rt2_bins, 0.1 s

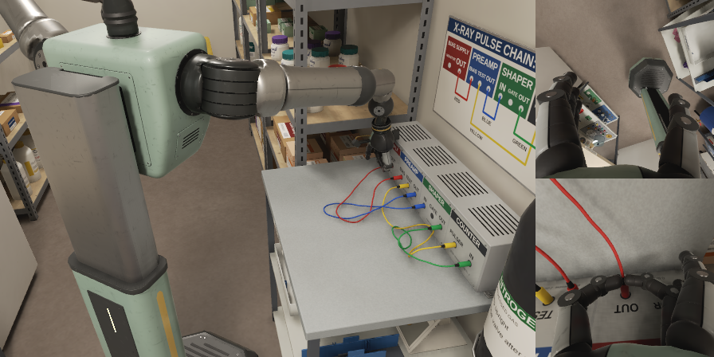R 681 -408 48, 11 -9 -99, 80 60 3, 1, tips 0 -12 129, 23 81 143, 0 7 131, -23 81 144. L 373 357 327, 0 0 -100, 0 -100 0, 126, tips 0 76 145, 23 -74 147, 0 -74 147, -23 -74 147. Camera -592 -688 819, 73 42 -54, 47 -88 -4

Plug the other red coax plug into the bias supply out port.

0 128 128 128 128 128 128 216 128 126 129 128 127 129 128 131 128 128 131 126 128 128 128 128 128 128 0 128 128 128 128 128 128 128 128 128 128 128 128
